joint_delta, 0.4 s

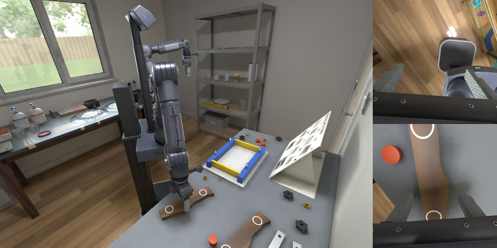R joints 85 19 -4 114 1 27 -105, 69 -557 44, 0 0 -100, 27 -96 0, 77. L joints 8 -10 8 93 -19 97 -2, 310 319 415, 0 0 -100, 0 -100 0, 110. Torso joints 573. Base. Camera 20 -1053 653, 16 88 -44, 98 -21 -6

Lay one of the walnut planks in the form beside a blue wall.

R504531506499503468494500 B500500500
